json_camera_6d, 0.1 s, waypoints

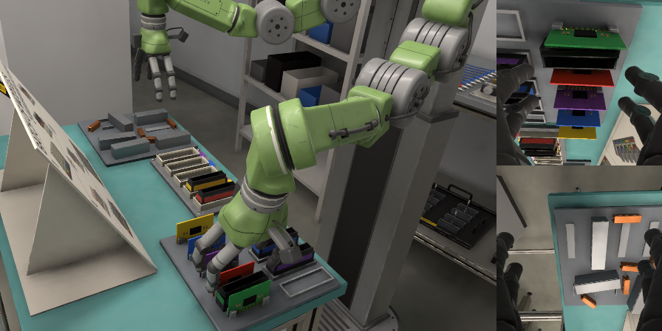R -243 -208 1181, -9 86 51, 54 47 -70, 126, tips 18 -74 147, 18 74 147, -18 74 147, -18 -74 147. L -16 147 691, -23 71 66, -83 21 -51, 91, tips 18 54 147, 18 -53 147, -18 -53 146, -18 53 146. Base. Camera 542, 10 -86 -51
{"right": {"position": [-0.243, -0.208, 1.181], "rotation": [0.837, -0.209, 0.507, 0.540, 0.472, -0.697], "gripper": 0.126, "thumb": [0.018, -0.074, 0.147], "index": [0.018, 0.074, 0.147], "middle": [-0.018, 0.074, 0.147], "ring": [-0.018, -0.074, 0.147]}, "left": {"position": [-0.016, 0.147, 0.691], "rotation": [0.509, 0.668, -0.543, -0.831, 0.215, -0.514], "gripper": 0.091, "thumb": [0.018, 0.054, 0.147], "index": [0.018, -0.053, 0.147], "middle": [-0.018, -0.053, 0.146], "ring": [-0.018, 0.053, 0.146]}, "base": [0.000, 0.000, 0.000]}

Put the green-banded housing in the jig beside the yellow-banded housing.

{"right": {"position": [-0.244, -0.207, 1.180], "rotation": [0.836, -0.208, 0.507, 0.540, 0.472, -0.697], "gripper": 0.126, "thumb": [0.018, -0.074, 0.147], "index": [0.018, 0.074, 0.147], "middle": [-0.018, 0.074, 0.147], "ring": [-0.018, -0.074, 0.147]}, "left": {"position": [-0.018, 0.166, 0.703], "rotation": [0.507, 0.675, -0.537, -0.830, 0.214, -0.515], "gripper": 0.091, "thumb": [0.018, 0.054, 0.147], "index": [0.018, -0.054, 0.147], "middle": [-0.018, -0.054, 0.146], "ring": [-0.018, 0.053, 0.146]}, "base": [0.001, -0.001, 0.000]}
